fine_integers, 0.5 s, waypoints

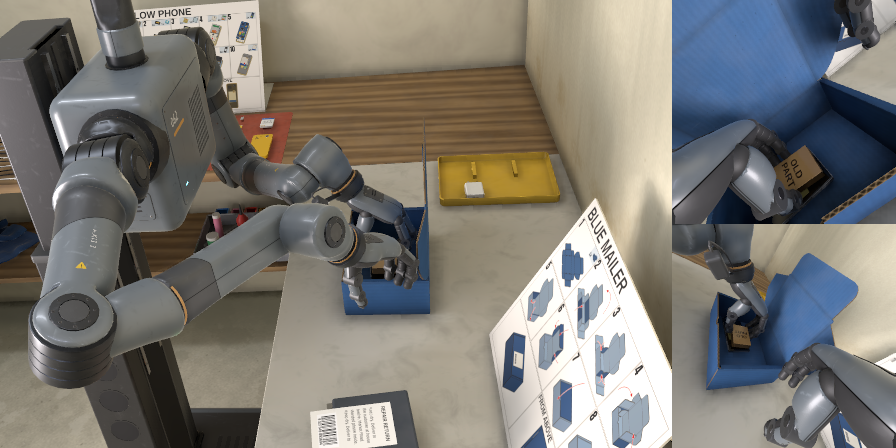R 436 -157 918, 6 7 -100, 68 73 9, 55, tips 16 11 123, 27 82 125, 6 83 124, -16 83 121. L 437 48 840, 1 -3 -100, -100 1 -1, 41, tips 17 -17 124, 26 -75 125, 6 -75 124, -15 -70 122. Base. Camera 526 -1117 1686, -13 82 -55, 99 9 -10
43601,-15739,91831,11303,28928,1305,5503,1642,1095,12306,2680,8247,12466,560,8250,12418,-1579,8262,12080,43726,4791,84027,21984,-22284,384,4129,1692,-1716,12363,2607,-7474,12452,560,-7515,12416,-1466,-7036,12151,0,0,0

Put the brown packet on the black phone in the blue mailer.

43600,-15748,91826,11304,28928,1304,5543,1650,1073,12305,2699,8286,12463,560,8259,12414,-1599,8280,12083,43731,4795,83360,21983,-22280,418,2759,1691,-1816,12363,2607,-7374,12452,560,-7415,12416,-1474,-6919,12135,0,1,-2
